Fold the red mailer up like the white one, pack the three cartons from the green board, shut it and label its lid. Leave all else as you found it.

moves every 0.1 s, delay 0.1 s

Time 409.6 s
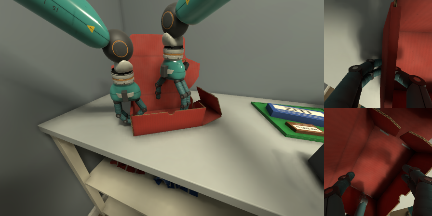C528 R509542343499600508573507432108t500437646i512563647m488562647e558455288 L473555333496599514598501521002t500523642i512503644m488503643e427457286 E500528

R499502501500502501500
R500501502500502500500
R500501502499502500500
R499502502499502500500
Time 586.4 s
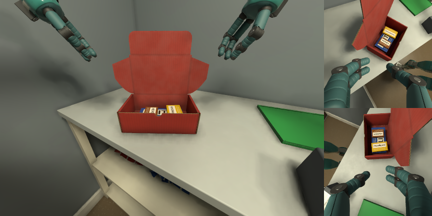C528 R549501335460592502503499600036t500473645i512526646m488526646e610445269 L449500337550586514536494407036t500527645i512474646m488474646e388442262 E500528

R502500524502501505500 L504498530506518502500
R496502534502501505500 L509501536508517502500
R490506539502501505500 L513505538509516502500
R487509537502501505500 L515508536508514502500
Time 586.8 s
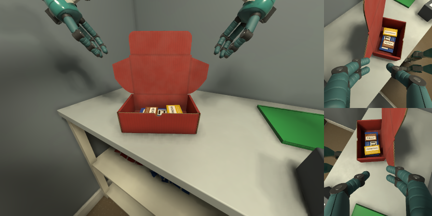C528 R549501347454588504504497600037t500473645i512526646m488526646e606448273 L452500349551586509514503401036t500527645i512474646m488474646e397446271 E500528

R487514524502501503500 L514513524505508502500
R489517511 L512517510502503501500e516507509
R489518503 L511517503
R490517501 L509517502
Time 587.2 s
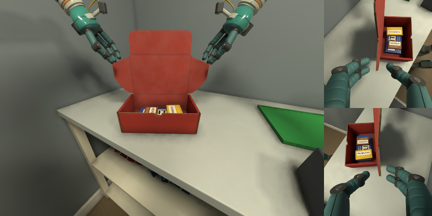C528 R542508355450587506505496600037t500473645i512526646m488526647e595456281 L459507357550586509502509400036t500527645i512474646m488474646e410453280 E500528

R493512501 L506512502
L502504501
hold
hold
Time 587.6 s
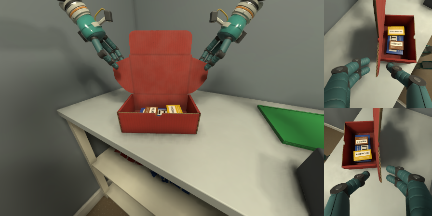C528 R541511356451587506505496600037t500473645i512526646m488526647e595457281 L460510358550586509503509400036t500527645i512474646m488474646e411454281 E500528

R499502500t500504500i500496500m500496500 L501503500t500496500i500504500m500504500
R497505502t500505500m500495500 L502506501m500505500
R496507502i500496500 L502507500t500496500i500505500
R496506501500499500500t500505500i500496500m500495500 L502505500501499500500t500496500i500505500m500505500
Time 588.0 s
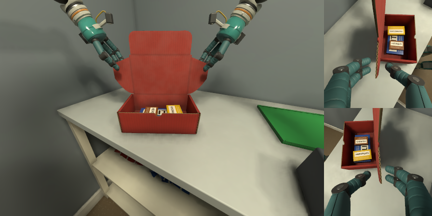C528 R540513356451587506505495600029t500477645i512523646m488522646e594458282 L461512358550586509503509400029t500524645i512477646m488478646e411455281 E500528

R497503500t500505500i500496500m500495500 L501503500t500496500i500504500m500505500
Rt500505500i500496500m500495500 Lt500496500i500505500
Rt500505500i500496500m500495500 L500500500t500496500i500505500m500505500
Rt500505500i500496500m500495500 Lt500496500m500505500
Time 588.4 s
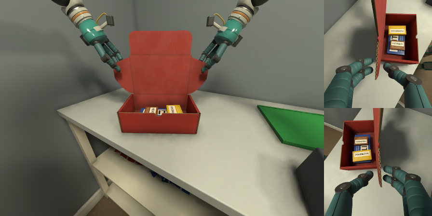C528 R539514356450587506504495600019t500482645i512519646m488517647e593459282 L461513358550586510504509401019t500519645i512483646m488483646e411455281 E500528

Rt500505500i500496500m500495500 Lt500496500i500505500
Rt500505500i500496500m500495500 Lt500496500i500505500m500505500
Rt500505500i500496500m500495500 Lt500496500m500505500
Rt500505500i500496500m500495500 Lt500496500i500505500m500505500
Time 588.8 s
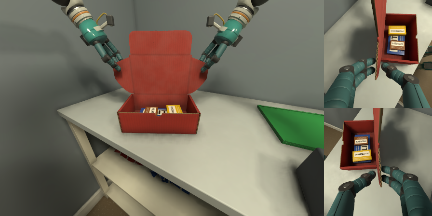C528 R539514356450587506504495600008t500488645i512514646m488512647e593459282 L461512358550586510504509401009t500515645i512488646m488488647e411455281 E500528

Rt500505500i500496500m500495500 Lt500496500i500505500m500505500
Rt500505500i500496500m500495500 Lt500496500i500505500m500505500
Ri500496500m500499500 Lt500496500i500505500m500505500
Rt500500499i500496500 Lt500496500i500505500
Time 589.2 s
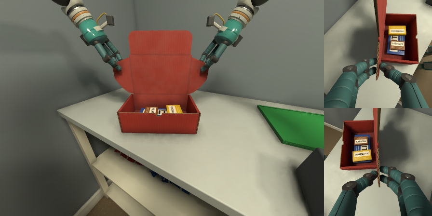C528 R539514356450587506504495600000t500492646i512510647m488509647e593459282 L461512358550586510504510401001t500510645i512492647m488493647e411455281 E500528

Rt500499499i500495500 Lt500494498i500505498m500505498
R500500499500503500500t500511495i500493497m500490496 L500501498499497500500t500482490i500514492m500515492
R499500495500511501500t500524487i500485492m500481491e514490492 L501501495499490500500t500472481i500523486m500523486
R498500492501517501500t500534478i500478487m500474485 L501500492499484500500t500470479i500524486m500525485
R498499490501519501500i500477487m500473485 L501500490499481499500t500470480m500525485
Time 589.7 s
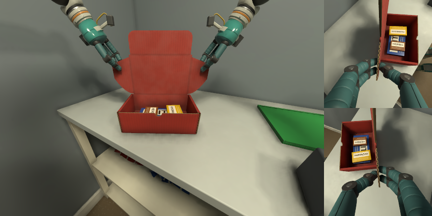C528 R539514355451586511515495599000t500494645i512508646m488508647e598455279 L461513357549586514513509401000t500508644i512495646m488494646e406452278 E500528

R497499490500519501500t500531479 L502500491499481499500m500526485
R496499491500519501500t500530479m500472484 L502499492499481499500t500471481
R495499492500519502500 L503500492499481498500
R495499491500519502500 L504500491500481498500
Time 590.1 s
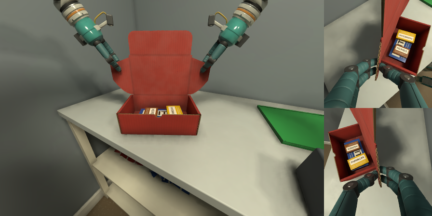C528 R538514351456586525542495591000t500495645i512507646m488508647e604449274 L462513353544586526541507409000t500508644i512495646m488494646e401446273 E500528

R494499491500520502500 L505500491499481498500
R493500492500520502500e497478495 L506500492499481498500e505478494
R493500493500519502500e492477497 L506500493500481498500e510476496
R492500493500519502500 L507500493500482497500e513475497
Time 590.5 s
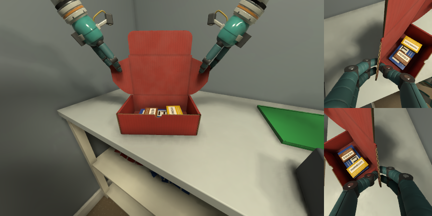C528 R536514348464585538567496574000t500495645i512508646m488508647e604440272 L463513350537585538565505424000t500508644i512495646m488494646e402436270 E500528

R491500493501520503500 L507500493500481497500e516476498
R491500494501519502500 L507500494500481498500e517480499
R491500495501519502500 L508500495500481498500e516485500
R491500496501520502500 L509501496501481498500e513492502
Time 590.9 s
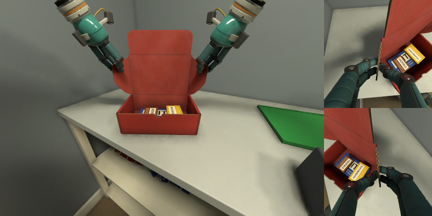C528 R534514345474584548585496552000t500495645i512508646m488508647e597432271 L466513347528584547583503445000t500508644i512495646m488494646e409427269 E500528

R491501496501520502500 L509502496501480499500e509499504
R490501498501519502500 L510501496501480499500e507505507
R491501499501519502500 L510501498502480498500e509504507
R491501499501520501500 L509501499502480498500e515500507
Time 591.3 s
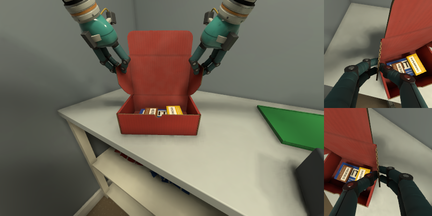C528 R531515344487583554597498526000t500495645i512508646m488508646e590429274 L469513345514583554596502471000t500508644i512495646m488494646e412428272 E500528

R491500500502520501500 L509501499501480498500
R491500500502520502500 L509501500501481498500
R491500501501520502500 L509501501502481498500
R491501501501520502500 L510501501502480498500
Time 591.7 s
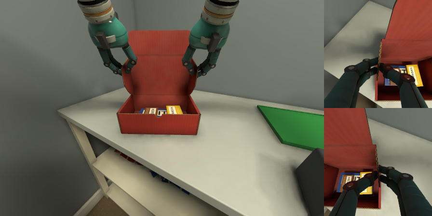C528 R528515343500582558600500500000t500494645i512508646m488508646e583429276 L471514344502582557600500496000t500508644i512495646m488494646e418427274 E500528

R493501501502516502500 L508500501501483499500
R496500501501509501500t500529480i500477486 L505500501501491499500
hold
hold
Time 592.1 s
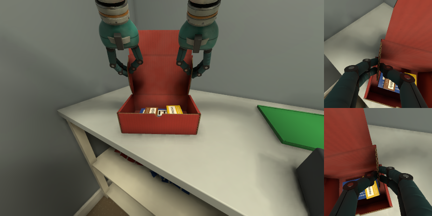C528 R525515343512581557597502477000t500494645i512507646m488508646e576430279 L474514344491581558598498519000t500508644i512495646m488494646e426428276 E500528

L500500500500500500500
hold
hold
R501504493501497504500t500527483i500478488m500474486 L499504494501502497500t500473483i500522488m500524486
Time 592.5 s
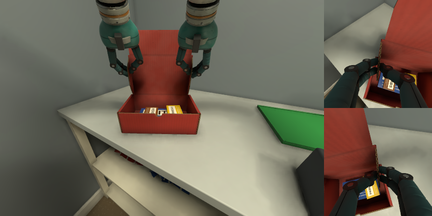C528 R525515343512581557597502478000t500494645i512507646m488508646e576430279 L474514344491581558598498519000t500508644i512495646m488494646e426428276 E500528

R502508486502495507500t500523487i500482491m500478489e518499495 L498509487502505494500t500478487i500517491m500520489
R502511483503493508500t500519490i500485493m500481491 L497512484502507492500t500481490i500515493m500518491
R501513484503492509500t500517491i500488494m500482492 L497514485502508490500t500484491i500513494m500516492
R501514487503492511500t500516492i500489495m500483492 L497515487502509488500t500485493i500510496m500515493e469513494
